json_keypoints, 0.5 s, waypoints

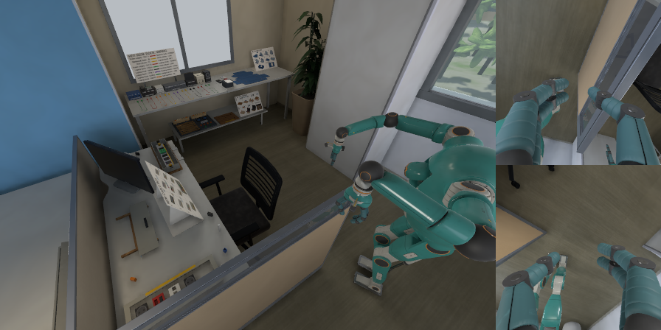R 567 -166 850, 1 -1 -100, 20 -98 1, 56, tips 0 -37 146, 12 36 146, -12 36 146. L 370 483 1118, 1 1 -100, 100 -9 1, 28, tips 0 23 145, 12 -23 147, -12 -23 147. Base. Camera 413 1094 1815, 44 -61 -66, -83 -56 -3
{"right": {"points": [566.2, -165.2, 970.5, 559.6, -128.7, 850.2, 574.6, -203.2, 850.8], "thumb": [0.0, -36.9, 145.8], "index": [11.5, 36.1, 146.4], "middle": [-11.5, 36.3, 146.5]}, "left": {"points": [369.7, 482.2, 1238.0, 394.6, 481.1, 1118.1, 346.3, 485.6, 1117.9], "thumb": [0.0, 23.0, 145.1], "index": [11.5, -22.5, 146.9], "middle": [-11.5, -22.6, 146.7]}, "base": [0.0, 0.0, 0.000]}

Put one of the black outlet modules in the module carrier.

{"right": {"points": [566.3, -164.6, 970.4, 559.7, -128.0, 850.1, 574.8, -203.1, 850.8], "thumb": [0.0, -37.2, 145.9], "index": [11.5, 36.5, 146.4], "middle": [-11.5, 36.7, 146.5]}, "left": {"points": [369.8, 483.5, 1237.2, 395.3, 481.9, 1117.5, 346.7, 486.8, 1117.0], "thumb": [0.0, 23.1, 145.1], "index": [11.5, -22.4, 146.9], "middle": [-11.5, -22.7, 146.8]}, "base": [4.9, 55.7, 0.053]}
